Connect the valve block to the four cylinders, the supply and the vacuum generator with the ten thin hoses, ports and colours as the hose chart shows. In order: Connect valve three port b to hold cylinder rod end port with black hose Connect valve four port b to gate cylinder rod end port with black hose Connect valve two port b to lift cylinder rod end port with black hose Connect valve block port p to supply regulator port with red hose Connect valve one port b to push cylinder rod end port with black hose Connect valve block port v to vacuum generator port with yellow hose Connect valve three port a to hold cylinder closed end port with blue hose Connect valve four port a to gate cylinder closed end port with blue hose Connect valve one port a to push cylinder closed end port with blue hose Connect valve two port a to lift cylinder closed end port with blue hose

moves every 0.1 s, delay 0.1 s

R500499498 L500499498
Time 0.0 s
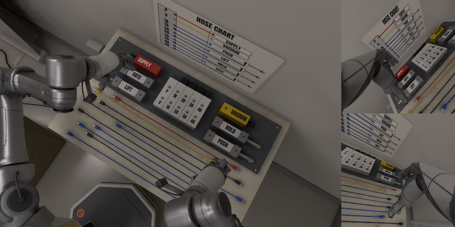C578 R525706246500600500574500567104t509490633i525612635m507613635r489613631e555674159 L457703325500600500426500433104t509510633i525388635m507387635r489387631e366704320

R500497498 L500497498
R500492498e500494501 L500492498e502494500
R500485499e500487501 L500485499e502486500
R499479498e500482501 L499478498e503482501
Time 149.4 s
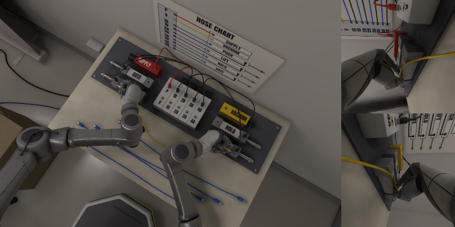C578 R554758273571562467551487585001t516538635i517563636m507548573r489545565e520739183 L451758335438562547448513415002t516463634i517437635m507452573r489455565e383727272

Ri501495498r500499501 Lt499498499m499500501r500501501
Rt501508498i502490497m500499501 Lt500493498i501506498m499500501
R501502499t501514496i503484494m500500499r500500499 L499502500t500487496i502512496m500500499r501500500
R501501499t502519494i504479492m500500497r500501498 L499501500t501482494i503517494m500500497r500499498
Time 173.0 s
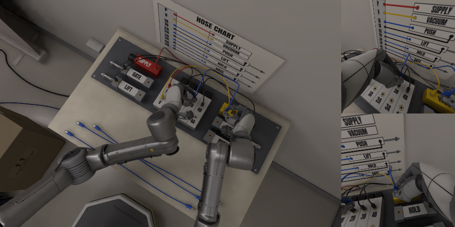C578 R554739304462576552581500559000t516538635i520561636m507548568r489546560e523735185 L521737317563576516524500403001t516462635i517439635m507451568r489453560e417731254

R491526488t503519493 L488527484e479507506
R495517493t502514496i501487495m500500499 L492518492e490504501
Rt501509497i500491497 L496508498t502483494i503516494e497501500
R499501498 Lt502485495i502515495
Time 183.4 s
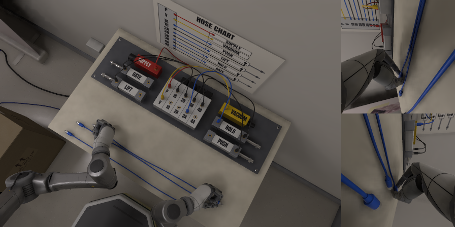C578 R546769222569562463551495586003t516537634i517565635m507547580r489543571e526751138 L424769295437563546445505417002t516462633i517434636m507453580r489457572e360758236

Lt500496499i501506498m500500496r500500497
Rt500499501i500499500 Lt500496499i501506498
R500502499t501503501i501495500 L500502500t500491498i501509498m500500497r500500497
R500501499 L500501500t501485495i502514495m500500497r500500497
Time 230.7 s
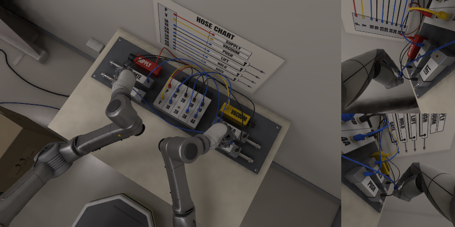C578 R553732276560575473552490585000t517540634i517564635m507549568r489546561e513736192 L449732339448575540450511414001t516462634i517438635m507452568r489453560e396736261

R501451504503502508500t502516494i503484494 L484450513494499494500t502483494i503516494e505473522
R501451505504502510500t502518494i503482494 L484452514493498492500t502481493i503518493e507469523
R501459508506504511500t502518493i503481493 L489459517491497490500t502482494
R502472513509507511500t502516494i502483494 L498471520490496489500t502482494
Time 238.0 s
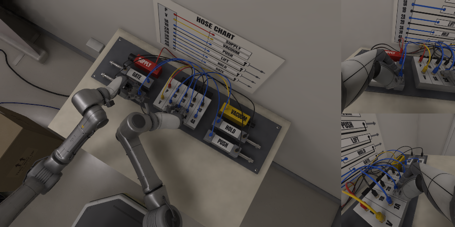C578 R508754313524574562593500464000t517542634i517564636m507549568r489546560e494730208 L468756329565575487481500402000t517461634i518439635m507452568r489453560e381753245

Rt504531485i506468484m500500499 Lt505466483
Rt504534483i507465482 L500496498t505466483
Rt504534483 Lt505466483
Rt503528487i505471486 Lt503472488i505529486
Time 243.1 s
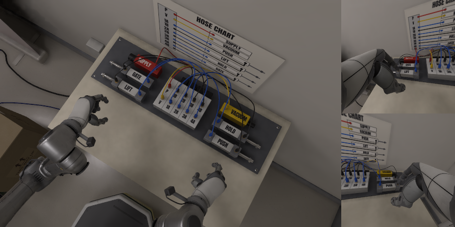C578 R530723250498591541588482544030t513519634i516583636m507547580r489544571e546730154 L443723302537591517501517402030t513481635i516417636m507453580r489457571e377752247

done
